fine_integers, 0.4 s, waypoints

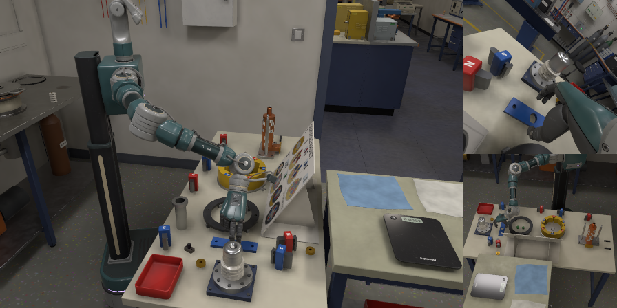R 421 -667 852, -2 -1 -100, -35 -94 2, 60, tips 15 9 124, 24 84 125, 6 84 125, -10 41 66, -21 39 60. Base. Camera 264 -1552 1601, 13 88 -46, 99 -15 0
42090,-66705,85150,30751,-5587,-277,5961,1512,939,12418,2355,8381,12518,613,8420,12503,-971,4063,6638,-2102,3880,5969,0,0,0

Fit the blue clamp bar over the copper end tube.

42201,-66687,81697,30829,-5469,-225,5937,1518,947,12419,2353,8399,12519,610,8438,12506,-974,4070,6641,-2079,3871,5969,0,-6,-1
